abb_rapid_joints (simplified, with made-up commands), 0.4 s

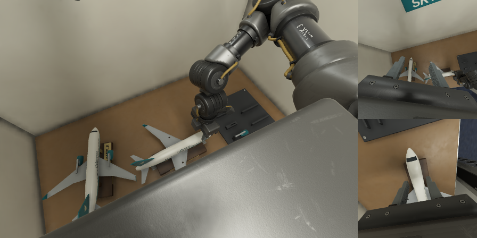R joints 87 32 -126 134 -61 -26 -87, 326 -230 153, -1 3 -100, -100 -3 1, 44. L joints 151 1 -106 100 -72 28 -18, 485 18 638, 50 5 -87, -37 -89 -26, 62. Torso joints 945. Base. Head -26 61. Camera 110 -28 765, 44 -21 -87, -44 -90 0
T_ROB_R: MoveAbsJ [87.3,32.2,-125.6,133.8,-60.8,-26.3,-87.1], v10, fine, tool0;
T_ROB_R: g_MoveTo 43.7;
T_ROB_L: MoveAbsJ [150.6,0.6,-105.9,100.0,-72.3,28.0,-17.9], v10, fine, tool0;
T_ROB_L: g_MoveTo 61.9;
Set_torso [944.9];
Set_base [0.0,0.0,0.0];
Set_head [-25.8,60.7];

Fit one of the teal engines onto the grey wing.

T_ROB_R: MoveAbsJ [81.7,43.3,-126.9,131.1,-67.8,-32.5,-96.4], v300, fine, tool0;
T_ROB_L: MoveAbsJ [150.6,0.6,-105.9,100.1,-72.3,28.0,-17.8], v10, fine, tool0;
